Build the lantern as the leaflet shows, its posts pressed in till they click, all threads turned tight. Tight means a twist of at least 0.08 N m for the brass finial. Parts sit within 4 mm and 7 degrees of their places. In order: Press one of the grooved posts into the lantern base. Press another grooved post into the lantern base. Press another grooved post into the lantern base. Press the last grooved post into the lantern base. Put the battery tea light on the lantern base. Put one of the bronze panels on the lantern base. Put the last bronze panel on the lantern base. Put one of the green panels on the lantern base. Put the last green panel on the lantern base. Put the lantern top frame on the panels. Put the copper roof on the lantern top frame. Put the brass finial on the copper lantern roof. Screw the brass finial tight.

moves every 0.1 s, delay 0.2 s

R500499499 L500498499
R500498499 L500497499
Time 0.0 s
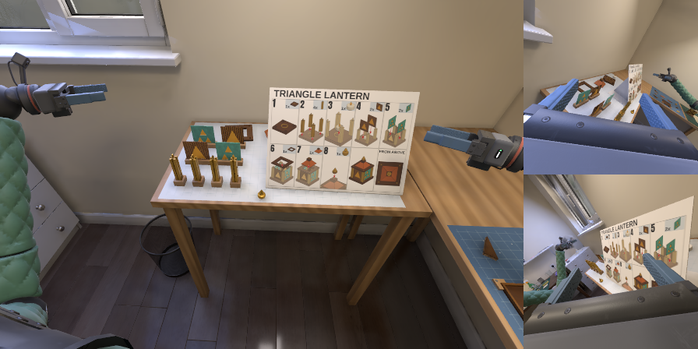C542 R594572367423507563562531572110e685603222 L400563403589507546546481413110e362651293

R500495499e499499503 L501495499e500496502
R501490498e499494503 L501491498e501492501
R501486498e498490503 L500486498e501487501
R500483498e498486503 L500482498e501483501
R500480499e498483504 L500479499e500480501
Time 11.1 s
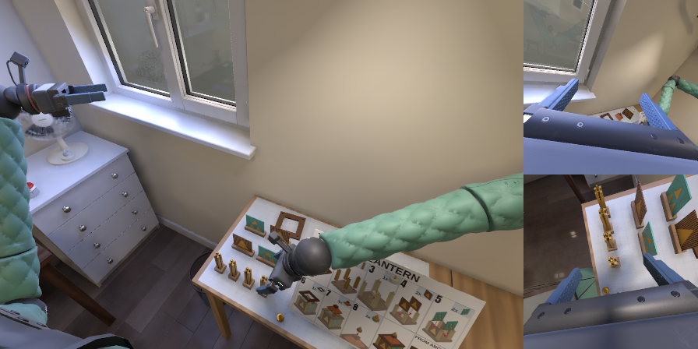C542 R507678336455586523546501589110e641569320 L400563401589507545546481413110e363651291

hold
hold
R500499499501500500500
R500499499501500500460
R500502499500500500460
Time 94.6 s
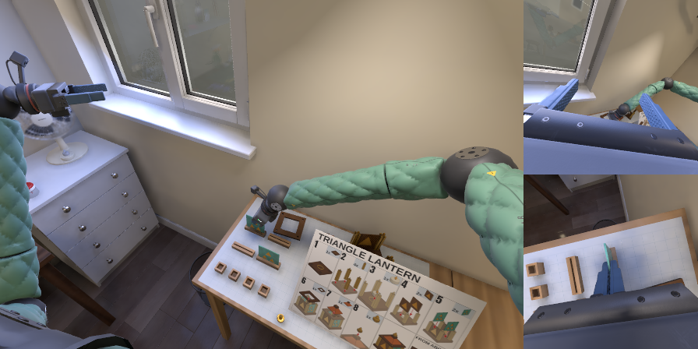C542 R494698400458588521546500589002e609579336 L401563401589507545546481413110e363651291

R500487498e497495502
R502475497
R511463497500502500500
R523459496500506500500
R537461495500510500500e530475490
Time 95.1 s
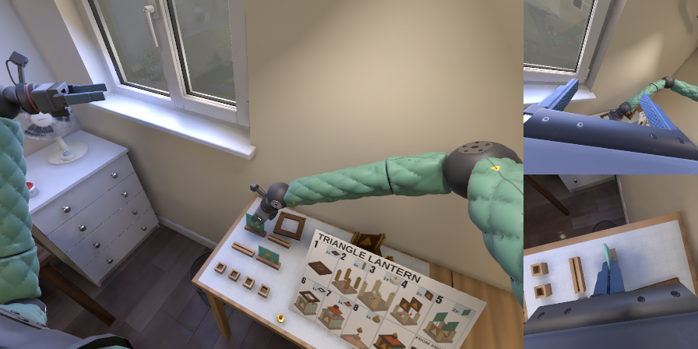C542 R494694400458588522546500589002e610575336 L401563401589507545546481413110e363651290

R548471494500513500500e534480486
R554481495500514500500e537488482
R557487494499515500500e539495478
R556489493500515500500e538498476
R556490493500515500500e536499475
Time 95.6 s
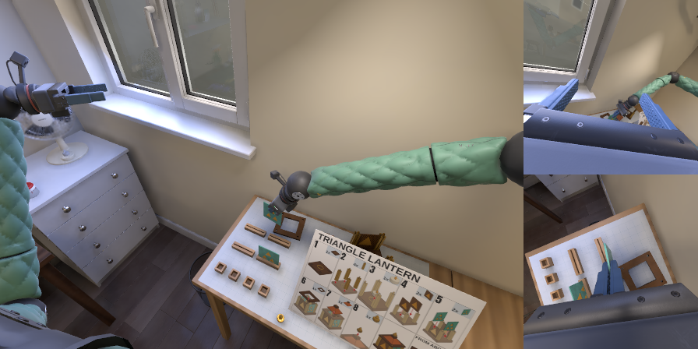C542 R516677398464588530563500577002e633562327 L401563401589507545546481413110e363651291

R558491492500516500500e536500473
R557490491500515500500e533499473
R557490489500515500500e534499470
R557490489500516500500e531500470
R557491487500516500500e530499469
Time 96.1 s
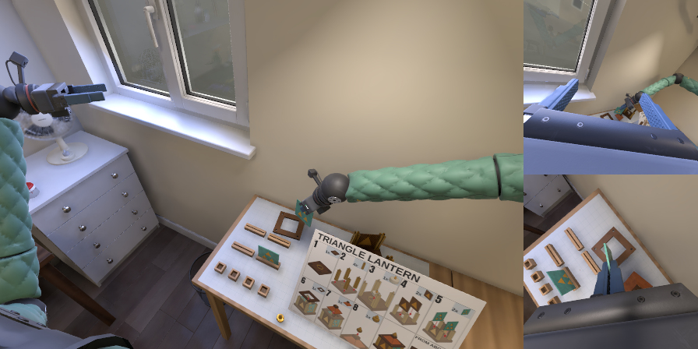C542 R546672395473588539582500557002e654560310 L400563401589507545546481413110e363651291

R556490486500516500500e528499468
R557491484500516499500e528499466
R555490483500516499500e525499467
R554491480500516500500e524498466
R554489478500516500500e523497464
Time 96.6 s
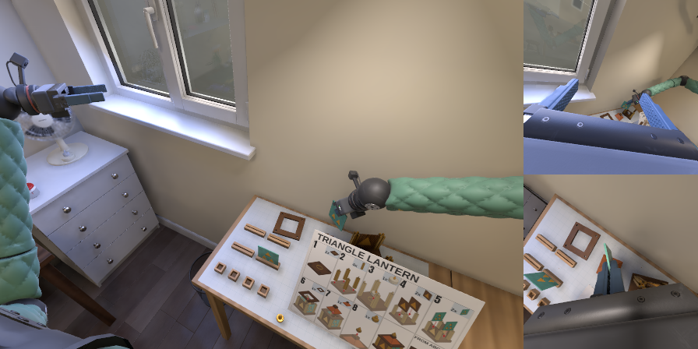C542 R572668389484588544594500533002e668560294 L400564401589507545546481413110e363652291

R552490474500515500500e523498461
R551491471500515500500e521499460
R547497468500515500500e519504460
R541503469500514500500e514505467
R525513479500509500500
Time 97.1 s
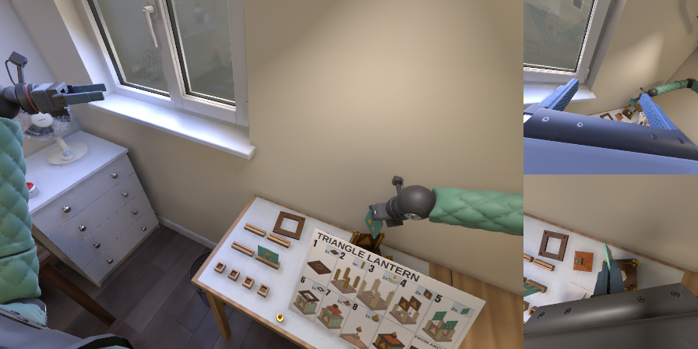C542 R602663376498588547600500503002e684558267 L400563402589507545546481413110e362651291

R512516490500504499500
R503511497
hold
hold
hold
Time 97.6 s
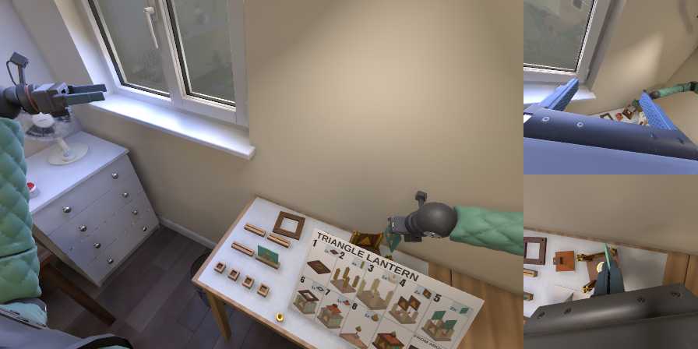C542 R611669369504588547600500492002e686561262 L399563402589507545546481413110e362651292

R501499498500500501500
R501501498
R501506498
R500510499
R500512499
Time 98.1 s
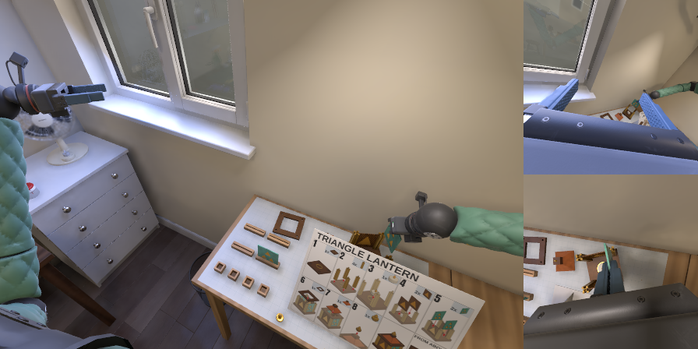C542 R611669369504588547600500492002e686562262 L400563402589507545546481413110e362651292

R501512499
R501517499e496507509
R500522498e494512511
R500527499e494515511
R501530498e493518511
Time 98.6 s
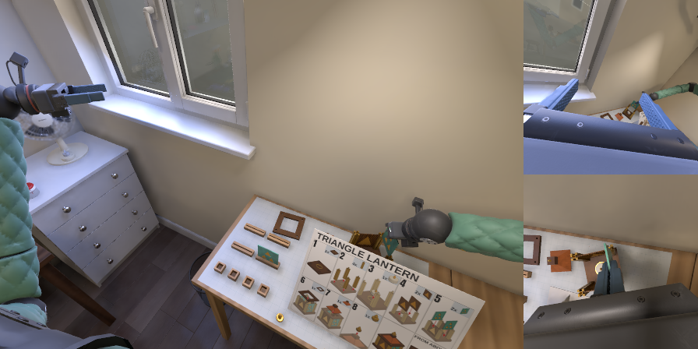C542 R611678369504588547600500492002e685567264 L400563402589507545546481413110e362651292

R500530499e492519512
R500528498e493517510
R500521498e494512509
R501512498
R501505499
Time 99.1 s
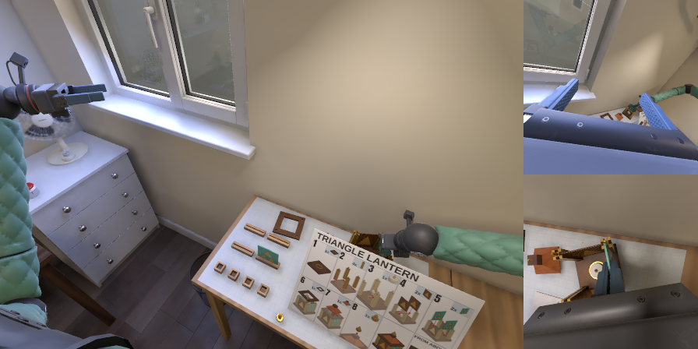C542 R611693368504588547600500492002e682575267 L400563402589507545546481413110e362651291

hold
hold
hold
hold
hold
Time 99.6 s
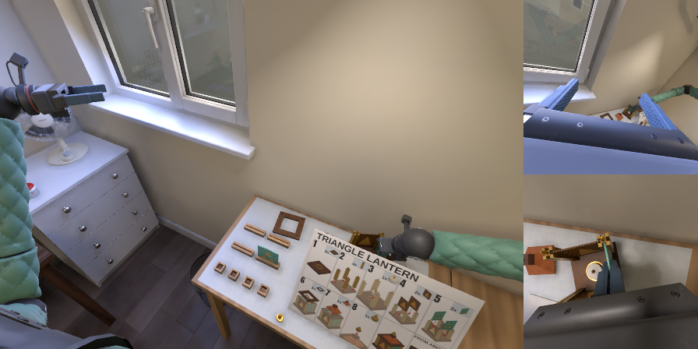C542 R611695369504588547600500492002e682576267 L400564402589507545546481413110e362651291

hold
R500500499
hold
hold
R501499499500500500518
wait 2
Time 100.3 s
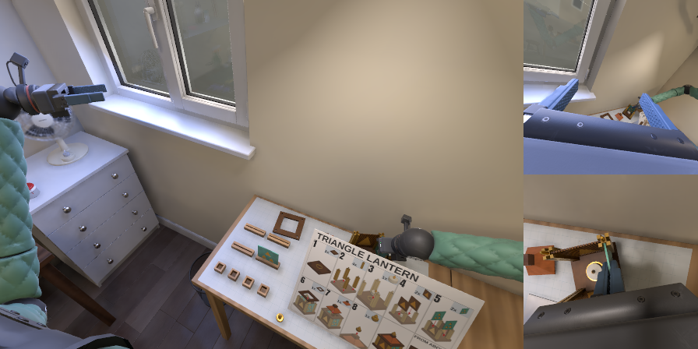C542 R611696369504588547600500492002e682576267 L400564402589507545546481413110e362651292

R500499499
R500498498
R500490494
R498480490500499500500
R490470489500497500500e504483498
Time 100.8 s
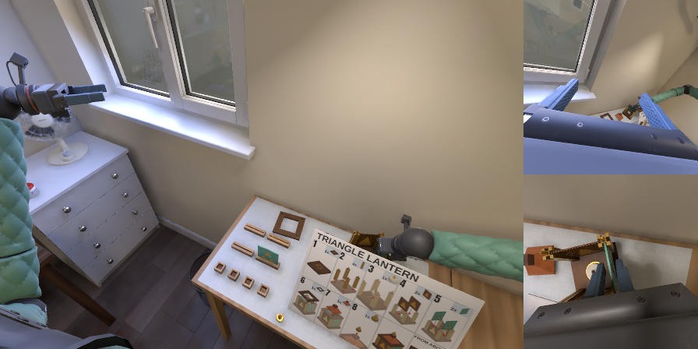C542 R611694368504588547600500492020e682576266 L400564402589507545546481413110e362651291

R479466493499494500500
R465469504498489500500
R454478513497486499500e484486539
R450484520497485499500e478486548
R449486521496484499500e474487550
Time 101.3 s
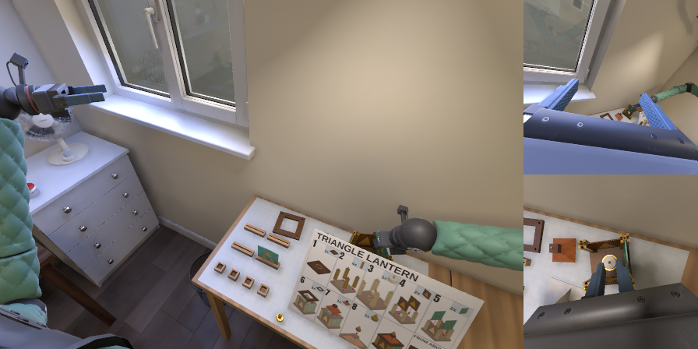C542 R600681368499589546600500503020e683569268 L399563402589507545546481413110e362652292

R450486520496484499500e472485549
R450487518497484499500e469485549
R449486516497484499500e467487547
R448486515497483499500e465485546
R449487513497483499500e464486543
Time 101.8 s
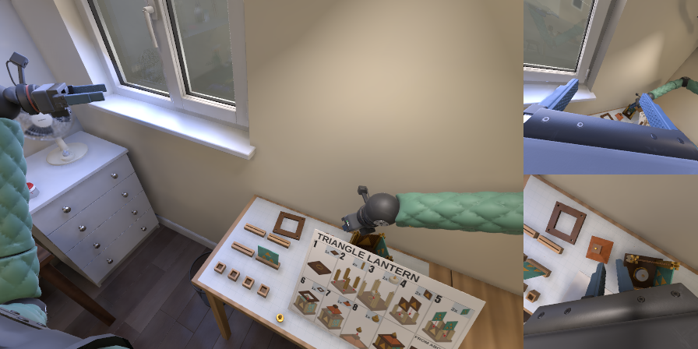C542 R571674378488592537594498534020e667560295 L400563401589507545546481413110e362651291

R448487510497483499500e462487541 Le500498503
R447486507497483499500e460487540
R448487502497483499510
R446485496497482498500
R448486488497482498500e462491530
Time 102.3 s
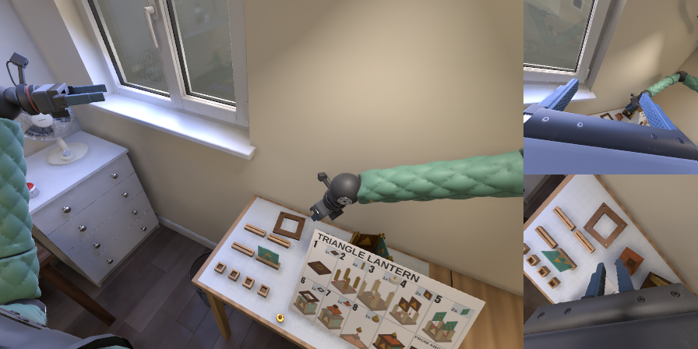C542 R544668384480594527579499561020e650552315 L400564401589507545546481413110e363651291

R452488478497482498500e467490525
R456492469498483498500e470495521
R461504465498485498500e472504519
R465516466498487498500
R473527475498490498500
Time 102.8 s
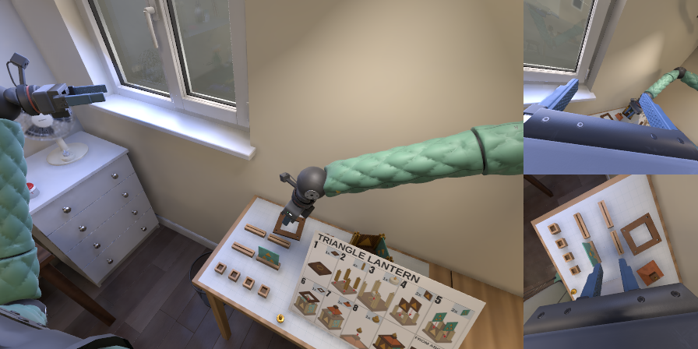C542 R519664372478596516557499582030e634548326 L400564401589507545546481413110e363651291

R480536481499492499500
R488540489500495500500e480532510
R493541492e482530508
R496533495500499500500
R499522498
